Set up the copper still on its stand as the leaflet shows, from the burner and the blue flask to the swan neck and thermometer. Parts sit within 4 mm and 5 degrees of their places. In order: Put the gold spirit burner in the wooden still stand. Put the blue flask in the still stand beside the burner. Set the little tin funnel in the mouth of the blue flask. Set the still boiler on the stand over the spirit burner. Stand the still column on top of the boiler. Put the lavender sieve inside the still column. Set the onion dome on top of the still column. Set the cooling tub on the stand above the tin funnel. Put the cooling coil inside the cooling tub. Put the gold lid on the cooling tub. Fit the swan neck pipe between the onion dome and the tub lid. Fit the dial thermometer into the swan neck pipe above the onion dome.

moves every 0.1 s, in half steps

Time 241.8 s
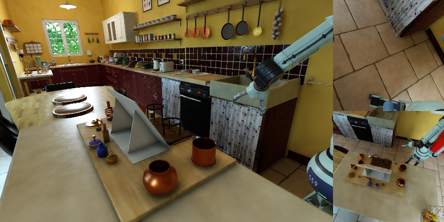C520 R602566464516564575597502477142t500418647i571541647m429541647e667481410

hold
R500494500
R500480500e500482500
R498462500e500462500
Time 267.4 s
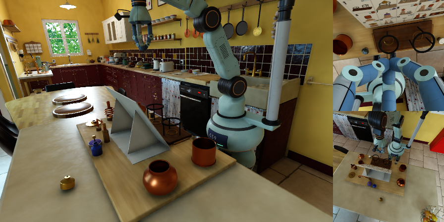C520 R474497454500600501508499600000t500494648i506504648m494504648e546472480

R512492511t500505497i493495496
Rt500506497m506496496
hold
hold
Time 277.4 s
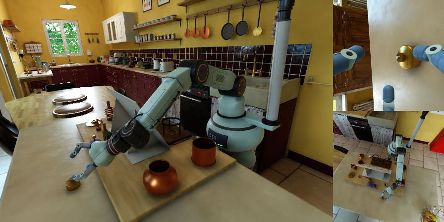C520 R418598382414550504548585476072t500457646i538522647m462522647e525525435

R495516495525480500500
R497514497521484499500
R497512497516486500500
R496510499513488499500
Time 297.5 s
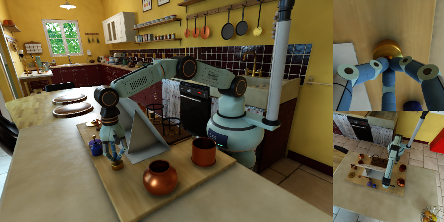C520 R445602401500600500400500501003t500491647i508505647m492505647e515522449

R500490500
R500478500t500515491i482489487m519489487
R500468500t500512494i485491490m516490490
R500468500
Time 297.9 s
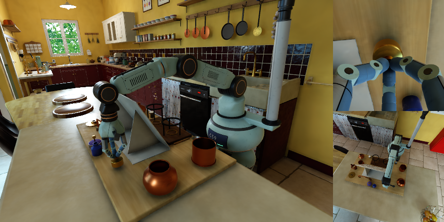C520 R445597401500600500400500501003t500492646i508506647m492506647e516520449

R500470500t500512493i484490489m517489489
R500480500t500514492i482489487m519488487
R500490500t500516491i480488485m521487485
Rt500516490i479487484m522486483
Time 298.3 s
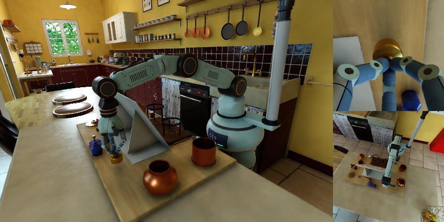C520 R445594401500600500400500501003t500492646i508506647m492506647e516519450

hold
hold
R505482495
R512466486500502500500
R525456473
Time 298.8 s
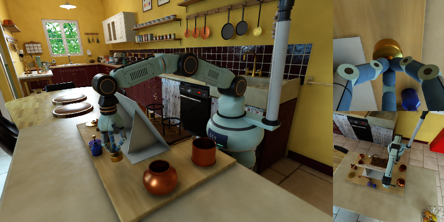C520 R446590400500600500400500502003t500492646i508506647m492506647e517518449

R538458464501504502500
R552464459501504502500
R562472460502504500500
R568478468500504500500
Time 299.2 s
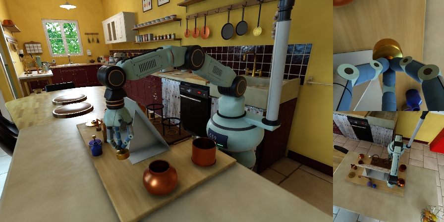C520 R456583392499600501400499505003t500492646i508506647m492506647e524511446

R572482477500504500500
R576484494500504500500
R576486509502504500500
R575488521502504500500
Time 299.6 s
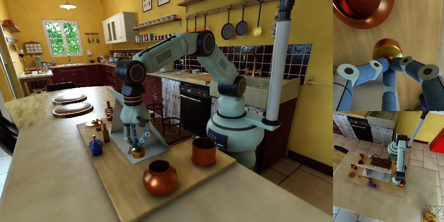C520 R472579389498600502400498508003t500492646i508506647m492506647e535496448

R571490528500504500500
R569490536500504500500
R567490544502504499500
R564492547502504499500
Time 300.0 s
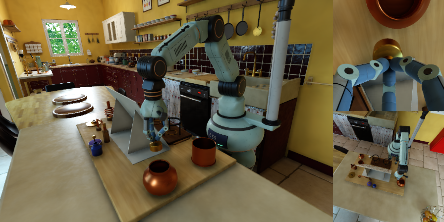C520 R487577397497600502401497511003t500492646i508506647m492506647e545483455

R562492547502506500500
R561492551
R557492553502504499500
R552492556502504499500
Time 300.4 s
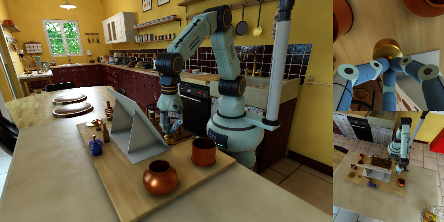C520 R501576408497600503401497514003t500492646i508506647m492506647e555474464

R549492560502504500500
R543490567500504500500
R536490571502504500500
R523488572502504500500
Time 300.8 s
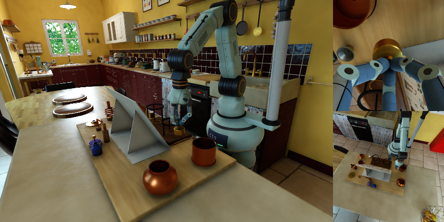C520 R510574422496600503402496517003t500492646i508506647m492506647e564467475

R514486576502504500500
R503486577502506499500
R497488576
R489488576502504500500
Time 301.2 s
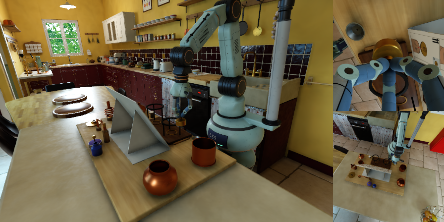C520 R512571439497600504402496520003t500492646i508506647m492506647e571463485

R483490576501504502500
R479494575502504500500
R477498575502504500500
R474510572504504501500
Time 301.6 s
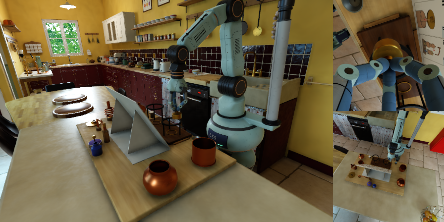C520 R507570455496600505403495523003t500492646i508506647m492506647e575462490

R473522565504504501500
R477536550502504500500
R483546533501504502500
R490550516
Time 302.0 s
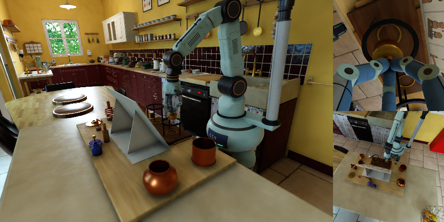C520 R502577467496600506404494526003t500492646i508506647m492506647e571463489

R499552504
R500552500
R500550500
R500542500
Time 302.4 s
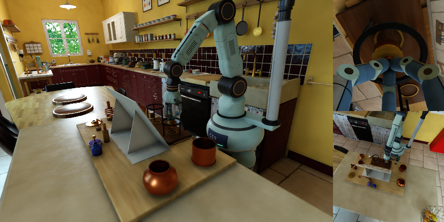C520 R502589467495600506404494526003t500492646i508506647m492506647e563465486

R500532498
R500520498
hold
hold
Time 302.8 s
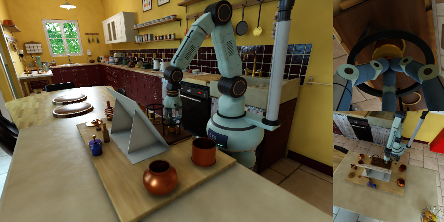C520 R502593467495600506404494526003t500492646i508506647m492506647e560466485

hold
R498506500
R497514497498500501500
R497514497
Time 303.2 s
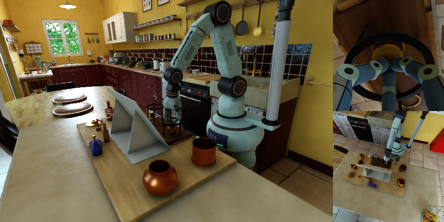C520 R501595467495600505404493526003t500492646i508506647m492506647e559467484

R498512500
R500510500
R500508500
R500504500
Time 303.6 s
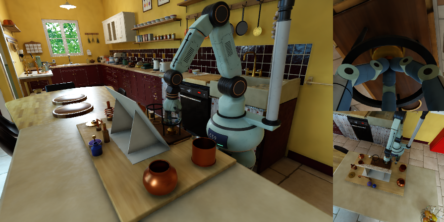C520 R501597467495600505404493526003t500492646i508506647m492506647e557467483

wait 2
Rt500515491i481488486m520488485
Rt500507495i490493492m511493492
Rt500498499i500499498m500499498
Rt500495501i504501500m496501500
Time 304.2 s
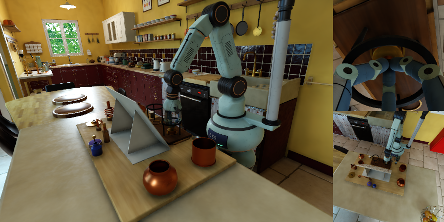C520 R501598467494600505404493526003t500491646i509505646m492506647e557468483

R500500500t500494501i504502500
Rt500495501m496502501
Rt500498500i501501500m498501500
hold
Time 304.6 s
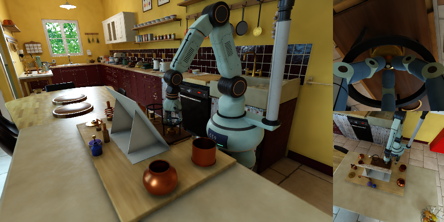C520 R501598467495600505404493526011t500486646i512507646m488507647e557467483

Rt500499501i500500501
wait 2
R500482500
R500462500m501500500
R502444500
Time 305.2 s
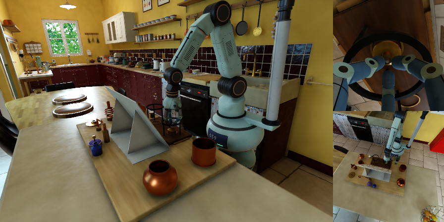C520 R501594467494600505404493526012t500486647i512507647m488507646e560466485

R500436500500498500500t500495499i505503499m496503500
R496446501503492497500t500485499i513508499m487508500
R489460501505482495500i513508500m487507500
R481472503510474494500t500491500
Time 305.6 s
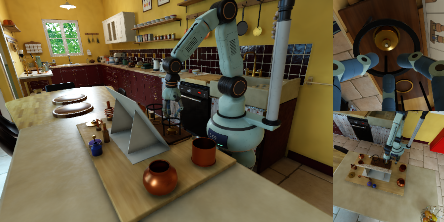C520 R500582467496600507402494520033t500474646i521512646m479512646e566464487

R476478506510468492500
R471482507512464493500
R469484507512466495500
R470484505512466495500
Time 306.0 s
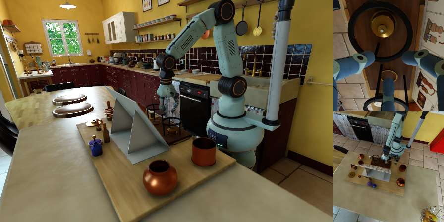C520 R495577468498599514400499494042t500471647i525515647m475514646e563465486

R469486507514466495500
R469486507513466497500
R469488507513464497500
R469490507513464499500
